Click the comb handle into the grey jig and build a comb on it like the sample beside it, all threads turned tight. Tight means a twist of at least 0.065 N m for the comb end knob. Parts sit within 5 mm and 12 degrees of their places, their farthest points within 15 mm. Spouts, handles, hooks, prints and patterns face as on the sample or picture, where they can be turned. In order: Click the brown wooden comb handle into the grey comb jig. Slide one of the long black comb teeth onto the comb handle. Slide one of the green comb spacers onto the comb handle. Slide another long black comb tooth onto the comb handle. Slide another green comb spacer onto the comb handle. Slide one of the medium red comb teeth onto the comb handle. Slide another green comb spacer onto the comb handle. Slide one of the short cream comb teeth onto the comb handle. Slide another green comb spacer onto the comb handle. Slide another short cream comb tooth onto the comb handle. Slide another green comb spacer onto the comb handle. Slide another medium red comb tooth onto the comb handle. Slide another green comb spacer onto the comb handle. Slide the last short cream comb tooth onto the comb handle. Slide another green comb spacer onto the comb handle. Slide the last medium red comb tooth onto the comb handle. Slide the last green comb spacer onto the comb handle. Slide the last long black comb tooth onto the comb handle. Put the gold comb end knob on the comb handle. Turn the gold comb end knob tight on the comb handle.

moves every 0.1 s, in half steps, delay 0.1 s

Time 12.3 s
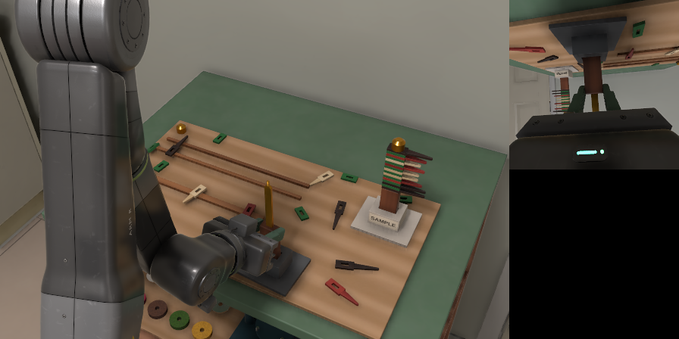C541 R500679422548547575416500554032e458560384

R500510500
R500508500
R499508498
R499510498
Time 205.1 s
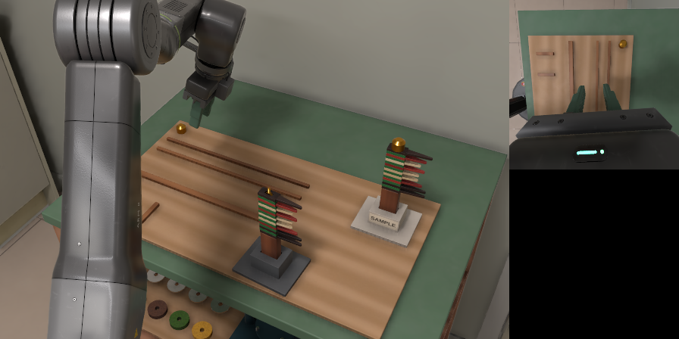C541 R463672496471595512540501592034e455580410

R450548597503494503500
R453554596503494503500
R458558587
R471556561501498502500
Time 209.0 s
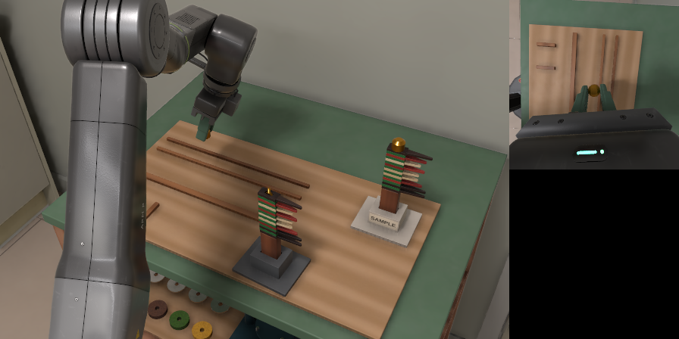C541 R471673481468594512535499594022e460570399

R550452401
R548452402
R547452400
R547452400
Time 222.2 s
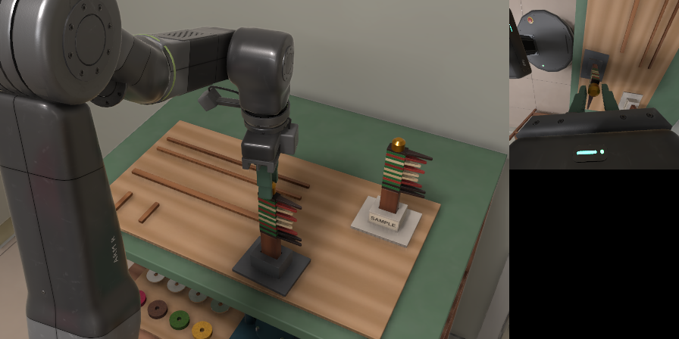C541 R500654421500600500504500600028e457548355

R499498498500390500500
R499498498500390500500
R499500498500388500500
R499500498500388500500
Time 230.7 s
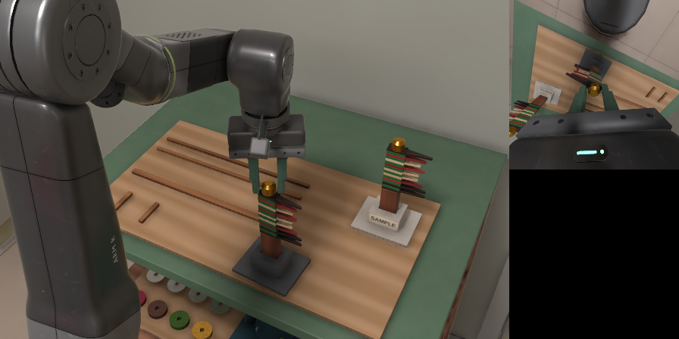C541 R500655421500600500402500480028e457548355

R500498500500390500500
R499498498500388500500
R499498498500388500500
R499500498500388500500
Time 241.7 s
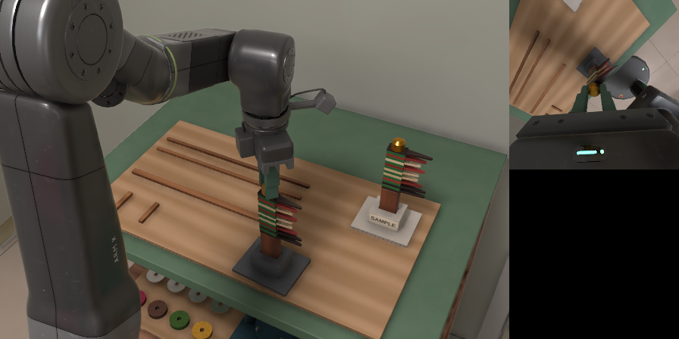C541 R500655421499600500506500400022e457548355

R499500498499608498500
R499500498499610498500
R499500498500610500500
R499500498500608500500
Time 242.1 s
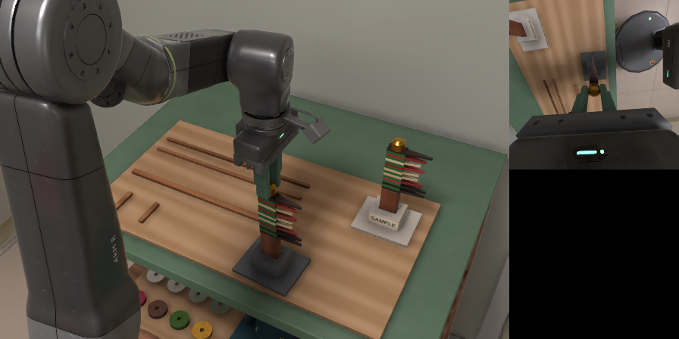C541 R500655421500600500430500428022e457548355

R499500498500608500500
R499500498500610500500
R499500498500610500500
R499500498500608500500
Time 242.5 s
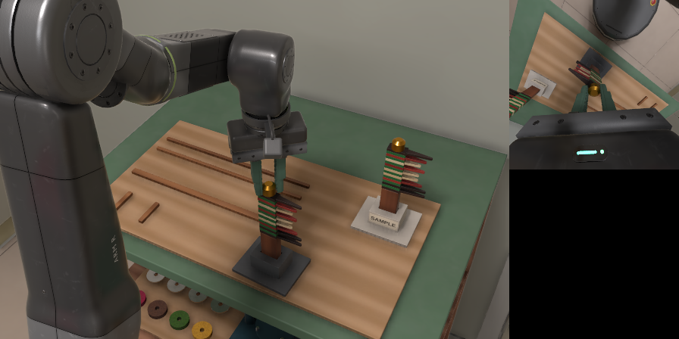C541 R500655421500600500400500503022e457548355

R499500498500608500500
R499500498500610500500
R499500498500610500500
R499500498500604500500
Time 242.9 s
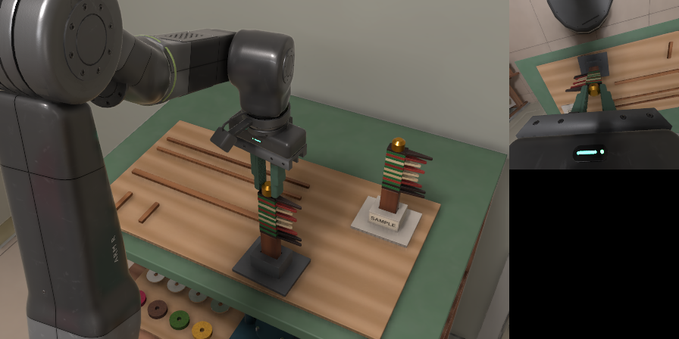C541 R500655421500600500435500576022e457548355

R499500498500578500500
R499500498500550500500
R499500498500538500500
R499500498500536500500
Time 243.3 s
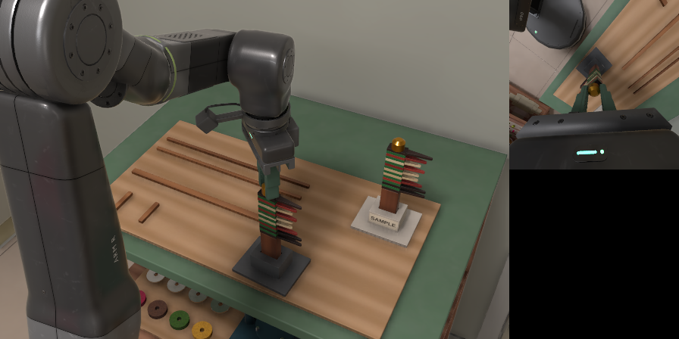C541 R500655421500600500476500597022e457548355

R500500500500536500500
R500500500500542500500
R499500498500566500500
R499500498500594500500
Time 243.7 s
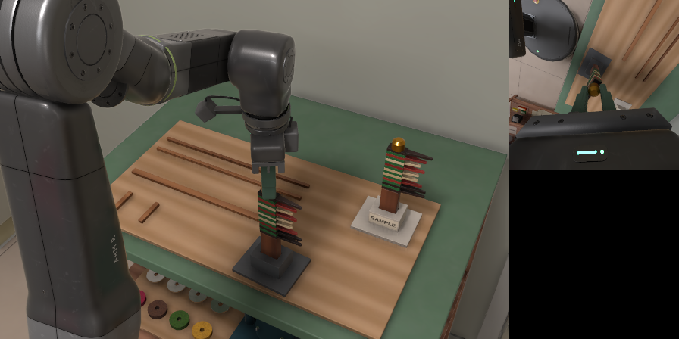C541 R500655421500600500514500599022e457548355

R499500498500606500500
R499500498500608500500
R499500498500610500500
R499500498500602500500
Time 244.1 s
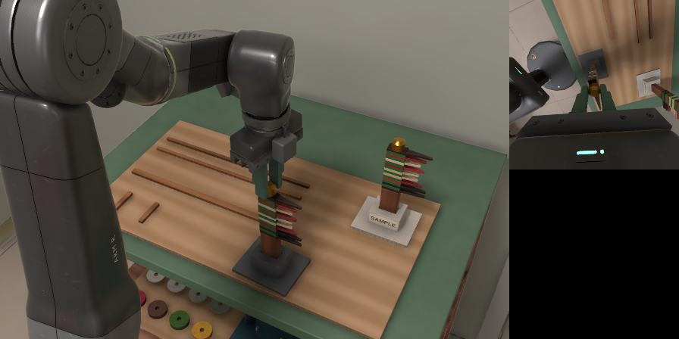C541 R500655421500600500582500557022e457548355

R499500498500562500500
R499500498500522500500
hold
hold
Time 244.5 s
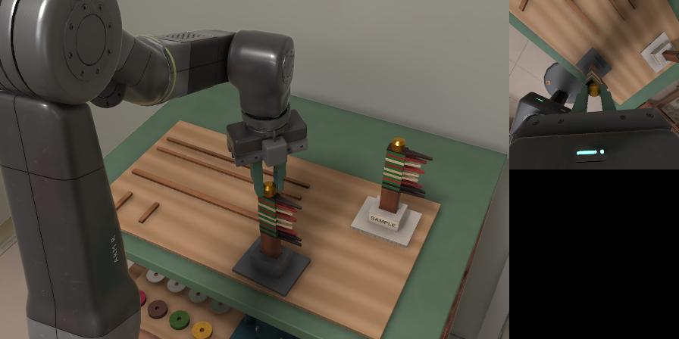C541 R500655421500600500595500531022e457548355

R500500500500498500510
R500500500500500500507
hold
hold
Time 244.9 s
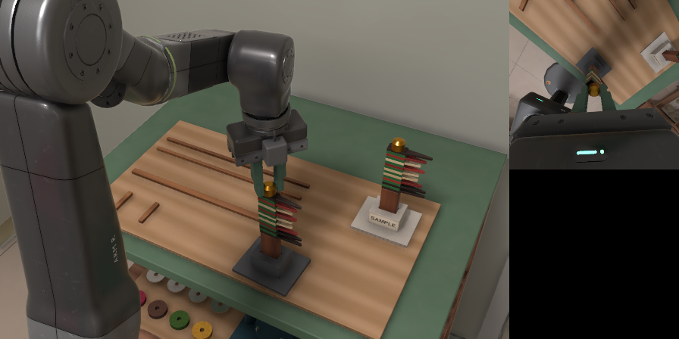C541 R500655421500600500595500531022e457548355

hold
hold
R497498499500492500500
R497498499500452500500
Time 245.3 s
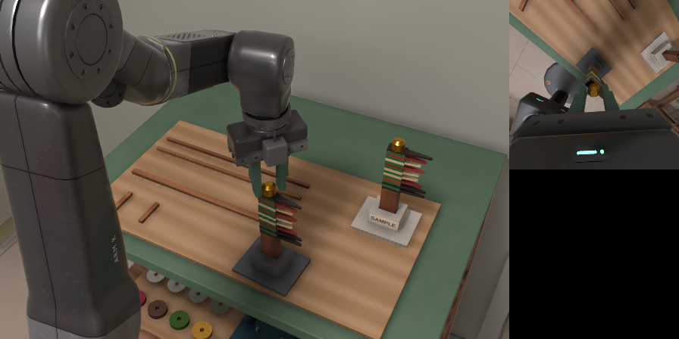C541 R500655421500600500594500534029e457548355

R499498498500412500500
R499498498500394500500
R499498498500392500500
R499500498500392500500
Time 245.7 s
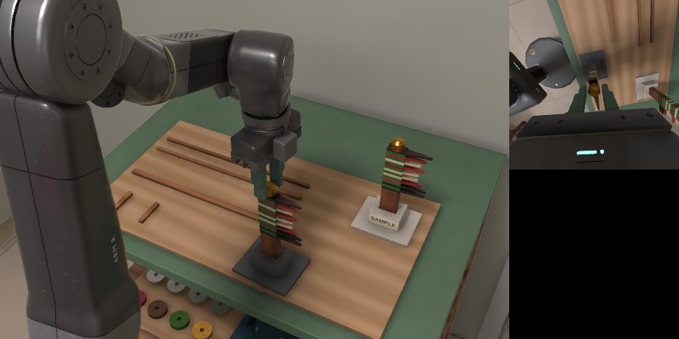C541 R500655421500600500547500588029e457548355

R499500498500390500500
R499500498500390500500
R500498500500392500500
R500498500500392500500
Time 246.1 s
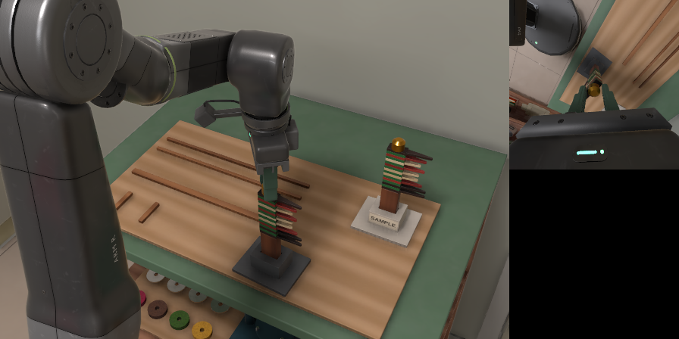C541 R500655421500600500466500594029e457548355

R499500498500390500500
R499500498500390500500
R499498498500392500500
R499498498500392500500
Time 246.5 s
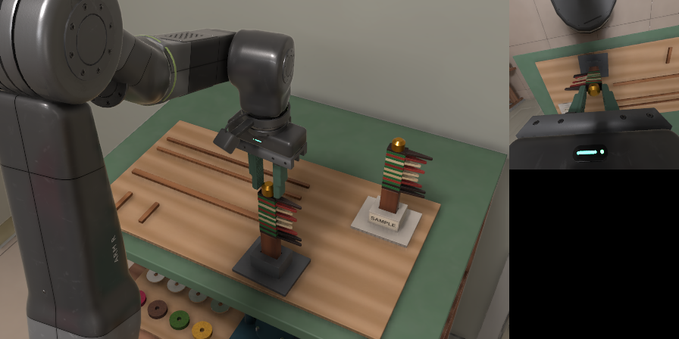C541 R500655421500600500407500538029e457548355

R499500498500390500500
R499500498500390500500
R500500500500392500500
R500498500500392500500
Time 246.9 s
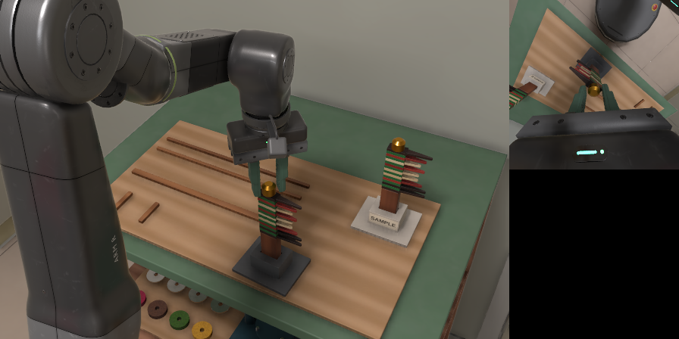C541 R500655421500600500410500457029e457548355

R499498498500390500500
R499498498500390500500
R499500498500390500500
R499500498500392500500
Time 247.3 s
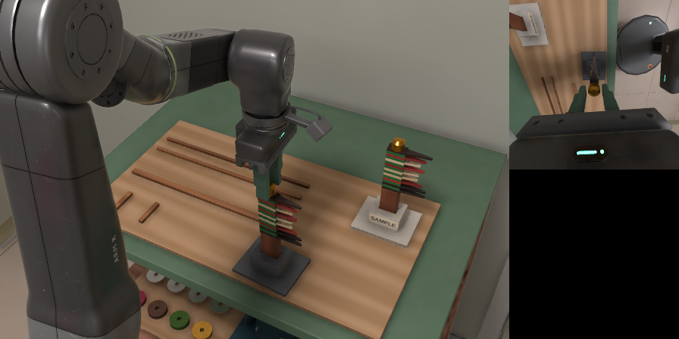C541 R500655421500600499472499404029e457548355

R499500498500392500500
R499498498500390500500
R499498498500390500500
R498500501501392502500
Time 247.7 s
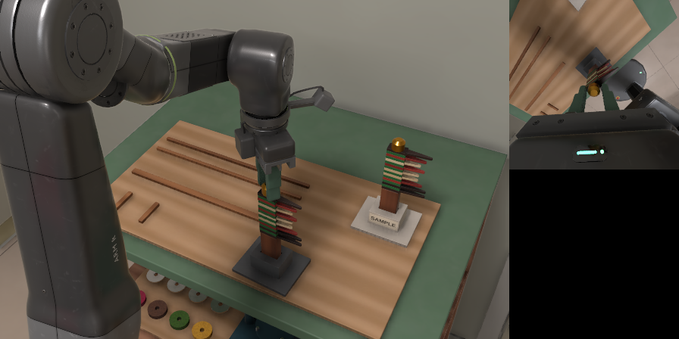C541 R500655421500600499561499421029e457548355

R498500501501400502496
R499498498502436499500
hold
R499500498500498500496
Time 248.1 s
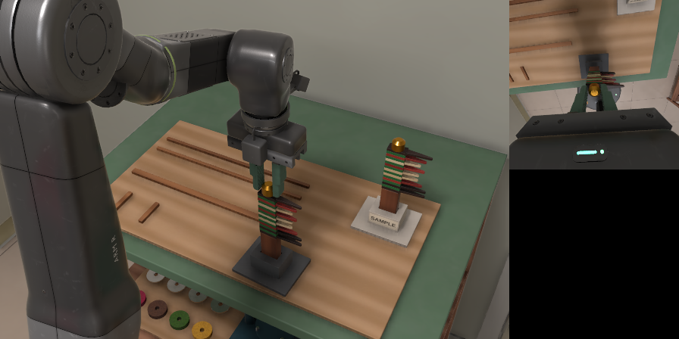C541 R500655421500600500586500449025e457548355

hold
R500500500500500500496
hold
R500500500500500500496
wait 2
R500500500500546500500
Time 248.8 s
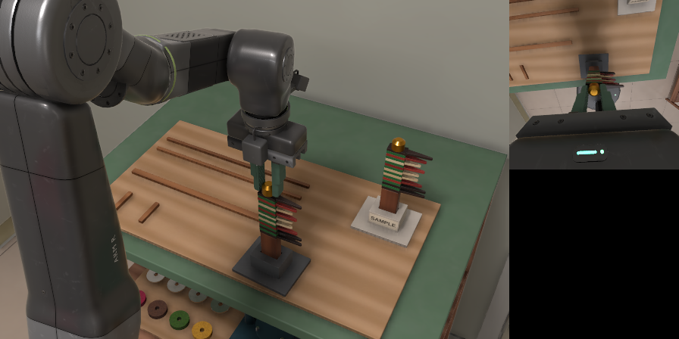C541 R500655421500600500586500449022e457548355

R500500500500594500500
R500500500500608500500
R499500498500608500500
R499500498500610500500
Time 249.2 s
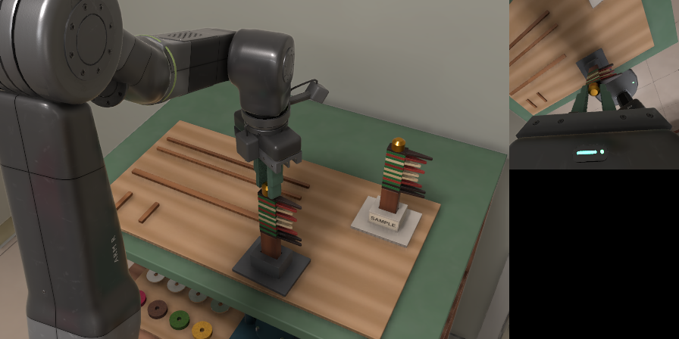C541 R500655421500600500537500407022e457548355

R500500500500610500500
R500500500500608500500
R499500498500608500500
R499500498500610500500
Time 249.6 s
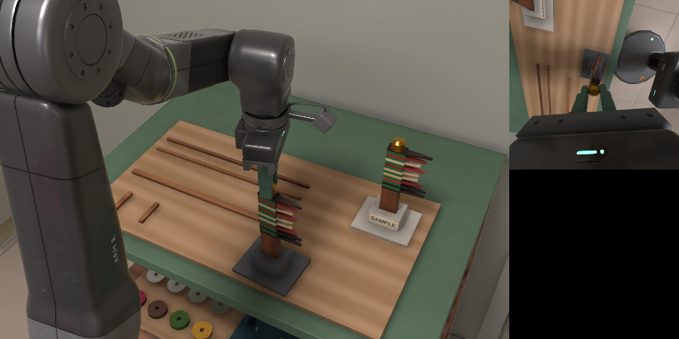C541 R500655421500600500456500410022e457548355

R499502498500610500500
R499502498500608500500
R499502498500608500500
R499502498498610501500
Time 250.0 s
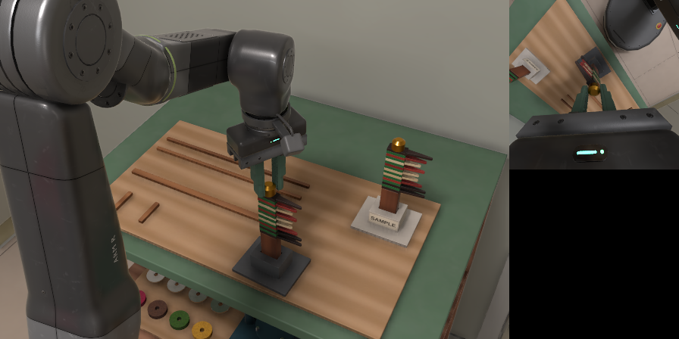C541 R500655421500600500404500472022e457548355

R499502498498610501500
R499502498500610500500
R499502498500608500500
R499502498500608500500
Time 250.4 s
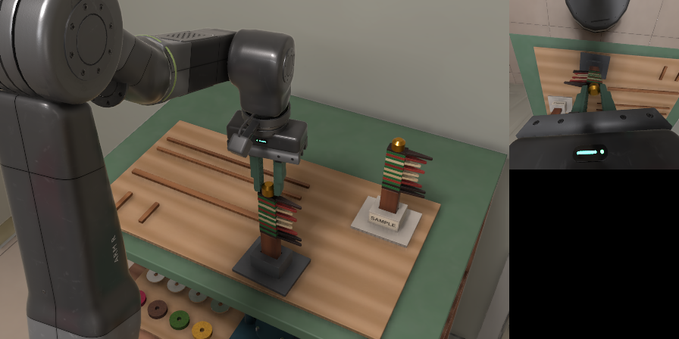C541 R500655421500600500415500553022e457548355

R499502498500604500500
R497502499500578500500
R497502499500552500500
R499502498500540500500
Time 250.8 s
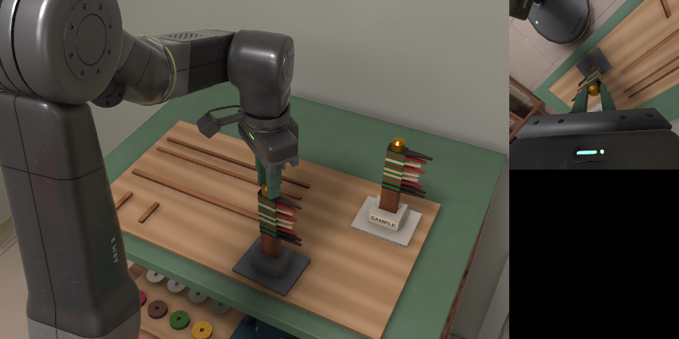C541 R500655421500600500466500594022e457548355

R499500498500536500500
R499500498500536500500
R499500498500542500500
R499500498500568500500
